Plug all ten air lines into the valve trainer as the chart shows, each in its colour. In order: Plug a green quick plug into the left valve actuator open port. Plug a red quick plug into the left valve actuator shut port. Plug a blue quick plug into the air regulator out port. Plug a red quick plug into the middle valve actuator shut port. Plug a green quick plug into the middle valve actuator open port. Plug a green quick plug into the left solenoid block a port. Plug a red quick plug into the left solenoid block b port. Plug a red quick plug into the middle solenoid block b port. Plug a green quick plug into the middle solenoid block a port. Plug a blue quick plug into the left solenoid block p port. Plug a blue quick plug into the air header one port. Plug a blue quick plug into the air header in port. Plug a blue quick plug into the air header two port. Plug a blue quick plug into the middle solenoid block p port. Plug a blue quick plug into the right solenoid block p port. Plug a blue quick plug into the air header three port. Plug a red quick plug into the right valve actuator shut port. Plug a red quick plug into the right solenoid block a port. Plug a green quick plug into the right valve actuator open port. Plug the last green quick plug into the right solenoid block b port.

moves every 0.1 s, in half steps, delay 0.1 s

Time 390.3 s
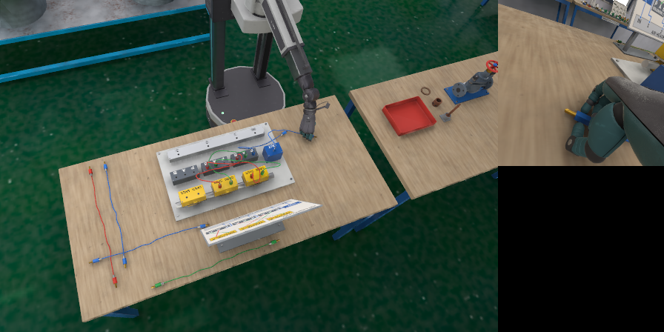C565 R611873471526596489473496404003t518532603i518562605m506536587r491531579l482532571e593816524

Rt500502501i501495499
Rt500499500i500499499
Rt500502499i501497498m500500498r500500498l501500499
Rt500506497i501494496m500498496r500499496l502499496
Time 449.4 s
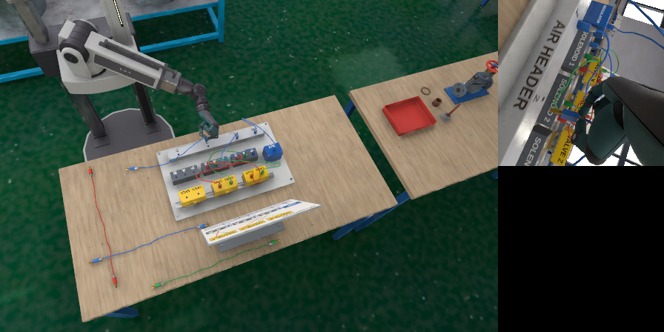C565 R475843441470541414594501467000t517538604i519556604m507532570r492529564l483531557e441809495

hold
R499500496
hold
hold
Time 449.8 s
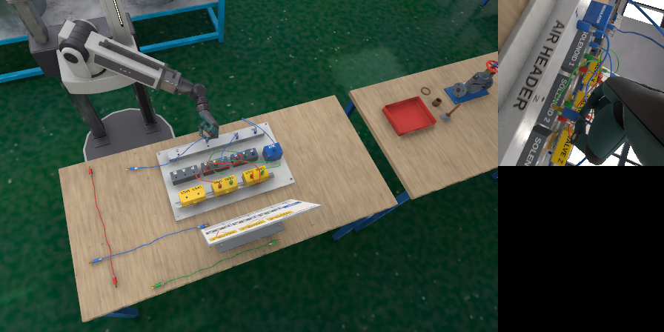C565 R475843441470541414594501467000t517537605i519556603m507532571r492529565l483531558e441809495

hold
R501506496497500499500
R504514494492500496500
R505518492490500495500
R504518492490500495500
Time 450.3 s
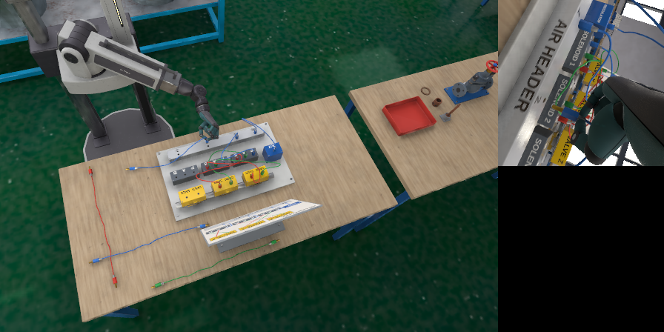C565 R476845440470538413594498467000t517537605i519556603m507532571r492529565l483531558e441813495

R501516496493500498500
R499512498
R499510498
R499508498
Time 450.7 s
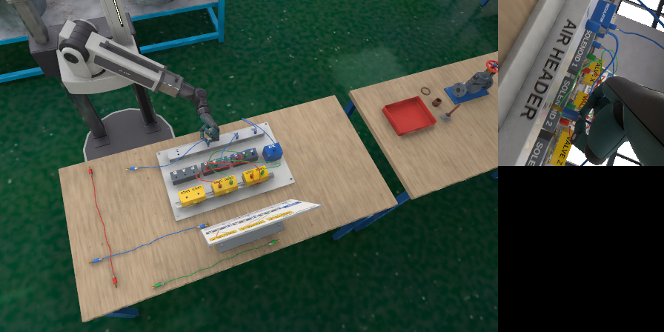C565 R476848440471535411594496467000t517537605i519556603m507532571r492529565l483531558e442817495

R499508498
R499510498
R499508496
R499506496
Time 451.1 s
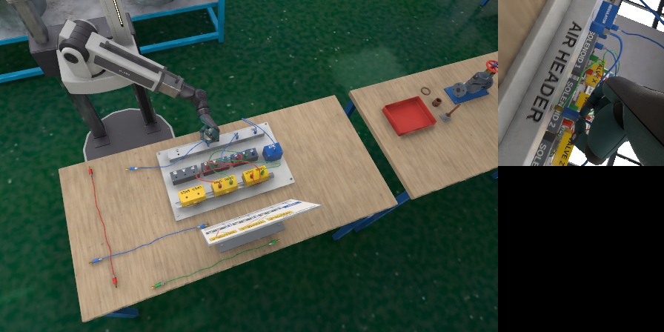C565 R476850440471535411594496467000t516538605i519556603m507532571r492529565l483531558e442818495

Rt502506497i501494497l501500501
R499504498t502507496i501493496l501500500
Rt503508495i502492495m500500499r500500498
Rt503509495
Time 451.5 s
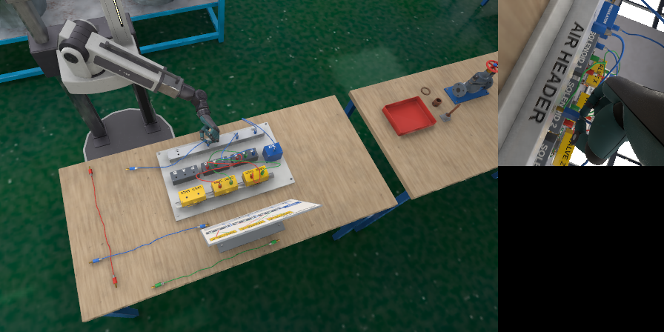C565 R476850440471535411594496467000t516538604i519556603m507532571r492529565l483531557e442819495

Ri502491494l501500500
Rt501510494m500500499
hold
R499504498t501507496i501494496
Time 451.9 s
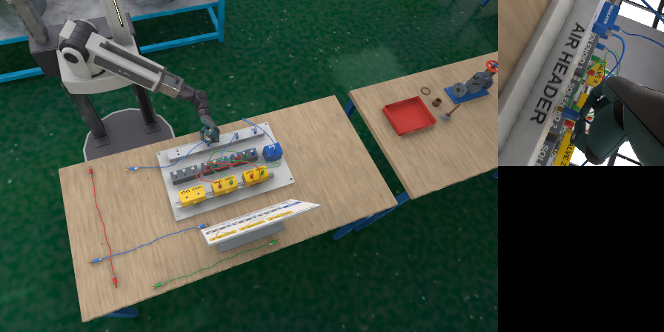C565 R476851440471535411594496467000t517538604i520555603m507532570r492529564l483531557e442819495

R499508498t501505498i501496498
R499512498t502505497i501495497m500500501
R499514496t502506497i501494497
R499516496t502507496i501493496
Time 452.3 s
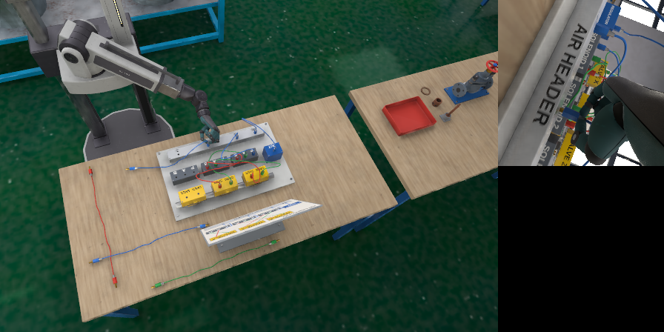C565 R476852440471535411594496467000t516538604i520556603m507532570r492529564l483531557e442820495

R499518496t502508496i501492496m500500499
Rt503509495i501491495
Rt503510495
R499502496
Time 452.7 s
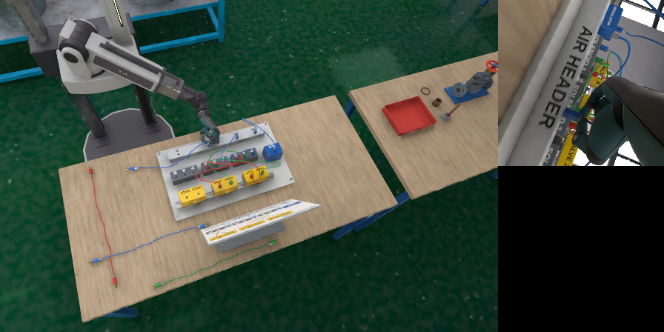C565 R476853440471535411594496467000t515538604i519556603m507532570r492529564l483531557e442821495

R499496496i502491495
R499494496
R499494496
R497494497t502509495
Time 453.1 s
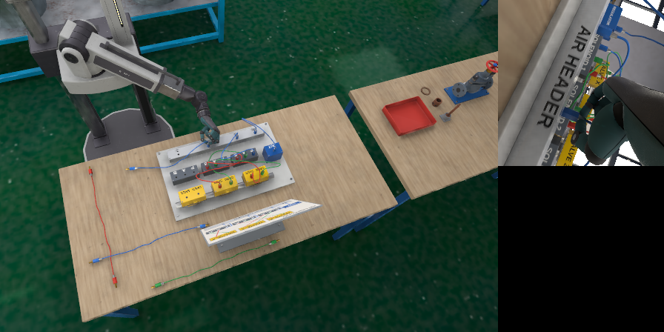C565 R476853440471535411594496467000t517538604i519555603m507532570r492529564l483531557e442821495

Rt502510494
hold
hold
hold
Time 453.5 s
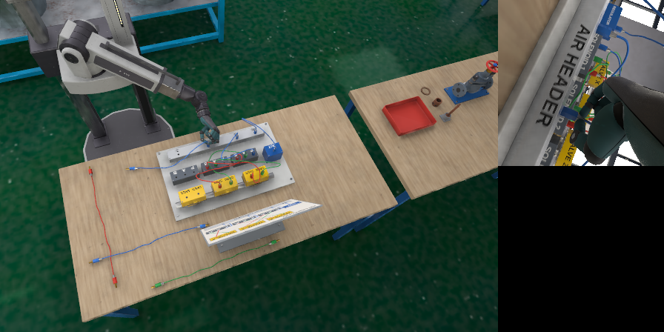C565 R476852439471535411594496467000t518538604i520555603m507532570r492529564l483531557e442820495

Rt501509494i502493495m500500501r500500499l500500501
Rt500504497i500499498m500500505r500500503l500500506
R499498498t499497500i498506501m500503513r499501506l500501512
Rt499494500i497509502m500504512r499502512l500501508
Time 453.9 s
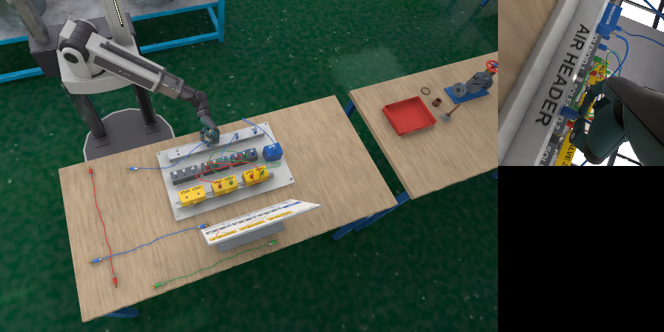C565 R476852439471535411594496467000t518537604i520557603m507533575r492529568l482531562e442820495

Rt499493500i498509502m500503509
Ri499505501m499502506l500501502
Rt500499500i499501500r500501502l500501505
hold
